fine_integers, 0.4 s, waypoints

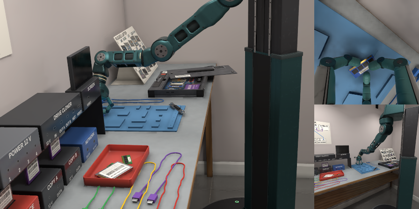R 557 -329 13, 9 -24 -97, -56 -81 15, 26, tips 0 -25 137, 12 7 131, -22 13 137. Base. Camera 999 1329 602, -38 -87 -31, -90 42 -6
55705,-32950,1257,27999,-8520,2362,2600,0,-2467,13669,1170,675,13070,-2228,1286,13673,0,0,0

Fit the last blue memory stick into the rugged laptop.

55732,-32980,2885,27990,-8524,2377,1100,0,-1584,13147,1087,643,13128,-1029,587,12977,-5,0,-4
